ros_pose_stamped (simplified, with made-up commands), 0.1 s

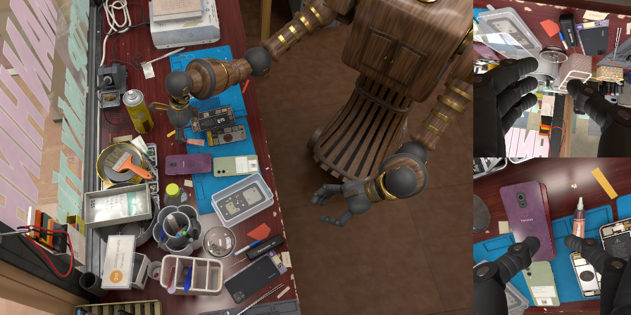R 706 -426 121, 15 -1 -99, -82 -56 -12, 26, tips 0 -22 145, 23 97 134, 0 21 147, -23 100 132. L 685 91 190, 49 -55 -67, 71 70 -6, 31, tips 0 25 145, 23 -24 146, 0 -24 147, -23 -24 147. Camera 1149 165 1317, -36 -29 -89, -60 80 -2
right_pose: {position: {x: 0.7060, y: -0.4264, z: 0.1206}, orientation: {x: -0.881, y: 0.467, z: -0.069, w: 0.033}}
right_gripper: {position: 0.0255}
right_thumb: {thumb_x: 0.0000, thumb_y: -0.0225, thumb_z: 0.1450}
right_index: {index_x: 0.0230, index_y: 0.0973, index_z: 0.1338}
right_middle: {middle_x: 0.0000, middle_y: 0.0208, middle_z: 0.1465}
right_ring: {ring_x: -0.0230, ring_y: 0.1000, ring_z: 0.1315}
left_pose: {position: {x: 0.6847, y: 0.0910, z: 0.1900}, orientation: {x: 0.341, y: 0.849, z: -0.179, w: 0.362}}
left_gripper: {position: 0.0313}
left_thumb: {thumb_x: 0.0000, thumb_y: 0.0254, thumb_z: 0.1450}
left_index: {index_x: 0.0230, index_y: -0.0235, index_z: 0.1464}
left_middle: {middle_x: 0.0000, middle_y: -0.0236, middle_z: 0.1470}
left_ring: {ring_x: -0.0230, ring_y: -0.0238, ring_z: 0.1467}

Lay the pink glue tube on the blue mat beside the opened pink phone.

right_pose: {position: {x: 0.7057, y: -0.4269, z: 0.1208}, orientation: {x: -0.881, y: 0.467, z: -0.069, w: 0.034}}
right_gripper: {position: 0.0250}
right_thumb: {thumb_x: 0.0000, thumb_y: -0.0224, thumb_z: 0.1450}
right_index: {index_x: 0.0230, index_y: 0.1045, index_z: 0.1276}
right_middle: {middle_x: 0.0000, middle_y: 0.0206, middle_z: 0.1464}
right_ring: {ring_x: -0.0230, ring_y: 0.1029, ring_z: 0.1288}
left_pose: {position: {x: 0.6860, y: 0.0908, z: 0.1902}, orientation: {x: 0.340, y: 0.849, z: -0.180, w: 0.362}}
left_gripper: {position: 0.0316}
left_thumb: {thumb_x: 0.0000, thumb_y: 0.0253, thumb_z: 0.1449}
left_index: {index_x: 0.0230, index_y: -0.0233, index_z: 0.1463}
left_middle: {middle_x: 0.0000, middle_y: -0.0237, middle_z: 0.1470}
left_ring: {ring_x: -0.0230, ring_y: -0.0239, ring_z: 0.1466}
